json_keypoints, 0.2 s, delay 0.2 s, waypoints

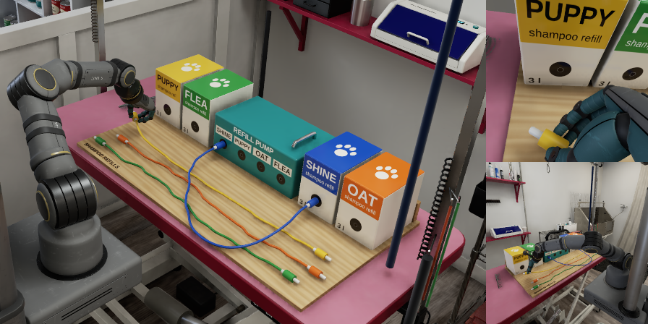R 514 350 907, 0 52 -85, 82 -48 -30, 12, tips 13 25 104, 18 49 104, 3 50 106. Base. Camera -536 -992 1889, 63 55 -55, 69 -72 7
{"arm": {"points": [513.7, 287.2, 1009.1, 500.6, 357.6, 911.5, 526.8, 342.3, 902.1], "thumb": [12.9, 25.4, 103.9], "index": [17.9, 49.5, 104.5], "middle": [3.2, 50.1, 105.6]}, "base": [0.0, 0.0, 0.000]}

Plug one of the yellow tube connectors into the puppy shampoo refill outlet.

{"arm": {"points": [516.9, 274.1, 1015.0, 514.5, 352.0, 923.2, 526.6, 339.0, 914.0], "thumb": [13.8, 37.2, 100.2], "index": [17.2, 42.9, 101.9], "middle": [3.5, 43.9, 102.8]}}
